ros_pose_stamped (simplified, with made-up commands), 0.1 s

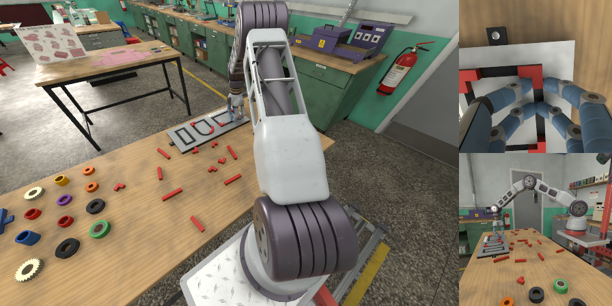R 878 -342 31, -1 -2 -100, -100 2 1, 12, tips 19 -11 146, 18 17 146, -18 8 147, -18 -6 146. Base. Head -36 47. Camera 270 143 574, 55 -40 -74, -59 -81 0
pose: {position: {x: 0.8779, y: -0.3418, z: 0.0311}, orientation: {x: 0.699, y: -0.715, z: 0.003, w: 0.009}}
gripper: {position: 0.0117}
thumb: {thumb_x: 0.0185, thumb_y: -0.0107, thumb_z: 0.1459}
index: {index_x: 0.0184, index_y: 0.0171, index_z: 0.1462}
middle: {middle_x: -0.0184, middle_y: 0.0076, middle_z: 0.1474}
ring: {ring_x: -0.0184, ring_y: -0.0060, ring_z: 0.1456}
base: {forward: 0.0000, left: 0.0000, turn_left: 0.000}
head: {pan: -0.629, tilt: 0.826}

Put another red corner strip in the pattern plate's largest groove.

pose: {position: {x: 0.8778, y: -0.3411, z: 0.0303}, orientation: {x: 0.699, y: -0.715, z: 0.003, w: 0.010}}
gripper: {position: 0.0150}
thumb: {thumb_x: 0.0185, thumb_y: -0.0137, thumb_z: 0.1458}
index: {index_x: 0.0184, index_y: 0.0201, index_z: 0.1462}
middle: {middle_x: -0.0184, middle_y: 0.0088, middle_z: 0.1464}
ring: {ring_x: -0.0184, ring_y: -0.0110, ring_z: 0.1466}
base: {forward: 0.0000, left: 0.0001, turn_left: 0.000}
head: {pan: -0.627, tilt: 0.826}
